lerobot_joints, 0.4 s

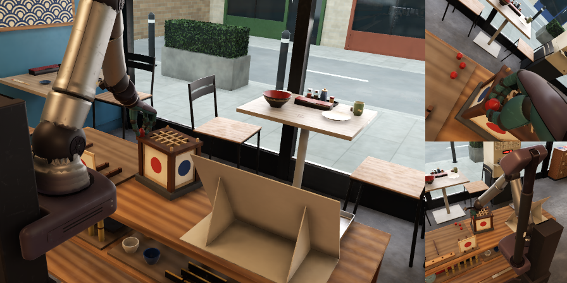R joints -8 29 22 112 -80 28 99, 523 186 1039, 0 0 -100, 100 -7 0, 16, tips 15 31 124, 24 63 125, 6 62 125, -10 41 65, -21 39 59. Torso joints 788. Base. Camera -459 -744 1580, 77 50 -39, 56 -83 5
{"j1.pos": -8.5, "j2.pos": 29.5, "j3.pos": 22.5, "j4.pos": 111.8, "j5.pos": -79.9, "j6.pos": 28.3, "j7.pos": 98.8, "grip.pos": 16, "thumb_x.pos": 15.2, "thumb_y.pos": 31.4, "thumb_z.pos": 124.4, "index_x.pos": 23.8, "index_y.pos": 62.8, "index_z.pos": 125.4, "middle_x.pos": 6.5, "middle_y.pos": 61.6, "middle_z.pos": 125.3, "ring_x.pos": -9.6, "ring_y.pos": 40.6, "ring_z.pos": 65.4, "little_x.pos": -20.9, "little_y.pos": 39.0, "little_z.pos": 59.3, "t1.pos": 787.7, "forward.pos": 0.0, "left.pos": 0.0, "turn_left.pos": 0.0}

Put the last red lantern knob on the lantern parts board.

{"j1.pos": -7.5, "j2.pos": 29.6, "j3.pos": 22.2, "j4.pos": 111.6, "j5.pos": -79.8, "j6.pos": 27.4, "j7.pos": 97.6, "grip.pos": 0, "thumb_x.pos": 16.4, "thumb_y.pos": 45.5, "thumb_z.pos": 119.9, "index_x.pos": 22.5, "index_y.pos": 54.3, "index_z.pos": 123.3, "middle_x.pos": 6.3, "middle_y.pos": 53.9, "middle_z.pos": 122.1, "ring_x.pos": -9.6, "ring_y.pos": 40.5, "ring_z.pos": 60.3, "little_x.pos": -20.3, "little_y.pos": 40.1, "little_z.pos": 54.4, "t1.pos": 787.7, "forward.pos": 0.0, "left.pos": 0.0, "turn_left.pos": 0.0}
